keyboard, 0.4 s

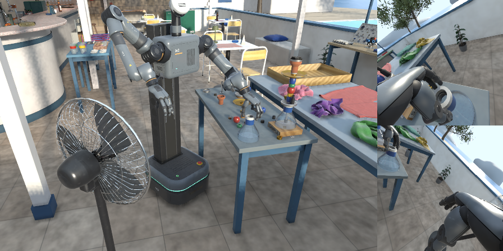R -140 559 1292, 0 100 0, 68 0 -73, 96, tips 17 -13 122, 29 106 123, 6 107 125, -18 107 121. L 347 646 1384, -8 99 -12, -86 -1 51, 64, tips 17 -5 123, 27 -86 125, 6 -86 124, -13 -42 62. Base. Camera 1492, -1 45 89, 100 1 0

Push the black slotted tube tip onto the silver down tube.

L> d9 r19 w18 q3 x10 thumb 0 -6 0 index -1 5 0 middle 0 5 0 ring 0 2 5
